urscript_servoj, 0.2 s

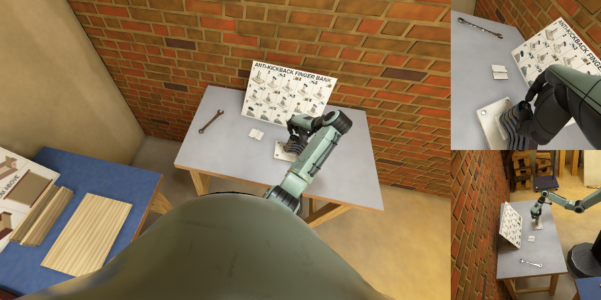R joints 37 31 79 30 -88 -54, 646 -285 979, 0 -1 -100, 93 37 0, 8, tips 22 37 129, 24 76 130, 8 52 89, -13 49 80. Torso joints 743. Base. Camera 99 4 1709, 53 3 -85, 5 -100 0
servoj([0.6453, 0.5406, 1.3754, 0.5318, -1.5438, -0.9374])
rq_move(236)
set_thumb([0.022, 0.037, 0.129])
set_index([0.024, 0.076, 0.130])
set_middle([0.008, 0.052, 0.089])
set_ring([-0.013, 0.049, 0.080])
set_torso([0.743])
set_base([0.000, 0.000, 0.0000])

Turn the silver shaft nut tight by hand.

servoj([0.6616, 0.6546, 1.1743, 0.6327, -1.6588, -1.2575])
set_index([0.023, 0.077, 0.130])
set_ring([-0.013, 0.048, 0.079])
set_base([0.000, 0.000, -0.0001])
